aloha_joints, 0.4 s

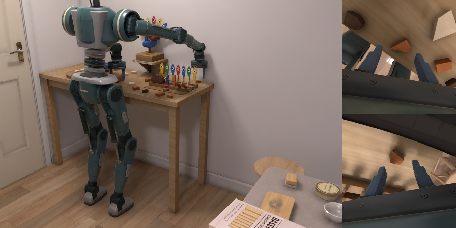R joints 74 38 -98 44 -86 69 157, 575 -395 47, 0 0 -100, 49 -87 0, 53. L joints 58 15 -104 127 -128 92 142, 189 15 59, 0 0 -100, 44 -90 0, 66. Torso joints 480. Base. Camera -1442 -1465 643, 78 51 -36, 54 -84 0
[1.005, 0.269, -1.822, 2.222, -2.239, 1.609, 2.472, 0.60, 1.296, 0.667, -1.718, 0.774, -1.496, 1.198, 2.735, 0.48, 0.480, 0.000, 0.000, 0.000]

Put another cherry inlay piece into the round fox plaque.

[0.975, 0.247, -1.829, 2.186, -2.262, 1.598, 2.500, 0.60, 1.296, 0.668, -1.718, 0.774, -1.496, 1.199, 2.735, 0.48, 0.480, 0.000, 0.000, 0.000]
